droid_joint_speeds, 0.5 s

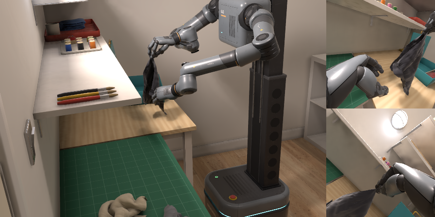R joints 45 36 -69 123 -20 -94 74, 542 -10 1129, 61 -15 -78, 80 9 60, 0, tips 15 42 124, 24 49 124, 6 50 124, -13 47 121. L joints 34 73 -54 104 128 -24 -5, 540 164 964, -18 -73 -66, -96 28 -5, 40, tips 17 -19 124, 26 -75 125, 6 -75 125, -15 -75 121. Torso joints 756. Base. Camera 970 1757 1581, -24 -90 -38, -96 28 -6

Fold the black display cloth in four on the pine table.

[0.00, 0.00, 0.00, 0.00, 0.00, 0.00, 0.00, 1.00, 0.000, 0.000, 0.000, 0.000, 0.000, 0.000, 0.000, 0.000, 0.000, 0.000, 0.000, 0.000, 0.00, 0.00, 0.00, 0.00, 0.00, 0.00, 0.00, 0.59, 0.000, 0.000, 0.000, 0.000, 0.000, 0.000, 0.000, 0.000, 0.000, 0.000, 0.000, 0.000, 0.000, 0.000, 0.000, 0.000]
